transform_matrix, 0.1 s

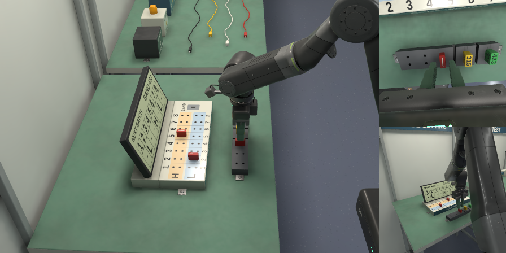R 493 -268 70, 0 0 -100, -5 -100 0, 24. Base. Camera 544 747 947, 7 -77 -64, -100 -4 -7
matrix: 0.999 -0.050 0.002 0.493 -0.050 -0.999 -0.001 -0.268 0.002 0.001 -1.000 0.070; gripper: 0.024
base: 0.000 0.000 0.000

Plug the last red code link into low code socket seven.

matrix: 0.999 -0.050 0.000 0.493 -0.050 -0.999 0.000 -0.268 0.000 0.000 -1.000 0.064
